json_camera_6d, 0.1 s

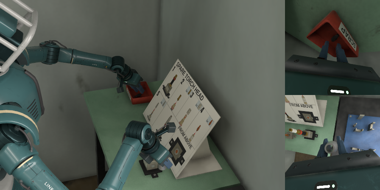R 73 216 1489, 41 52 75, 61 46 -65, 26. L -16 -24 2150, 45 52 73, -76 -20 61, 24. Base. Camera 1239, 2 -82 -57
{"right": {"position": [0.073, 0.216, 1.489], "rotation": [0.681, -0.720, 0.133, 0.610, 0.457, -0.647], "gripper": 0.026}, "left": {"position": [-0.016, -0.024, 2.150], "rotation": [-0.465, 0.829, -0.310, -0.764, -0.198, 0.614], "gripper": 0.024}, "base": [0.000, 0.000, 0.000]}

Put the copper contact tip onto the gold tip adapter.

{"right": {"position": [0.073, 0.216, 1.489], "rotation": [0.680, -0.721, 0.132, 0.610, 0.457, -0.647], "gripper": 0.000}, "left": {"position": [-0.019, -0.051, 2.127], "rotation": [-0.437, 0.834, -0.336, -0.780, -0.166, 0.603], "gripper": 0.025}, "base": [0.000, 0.000, 0.000]}
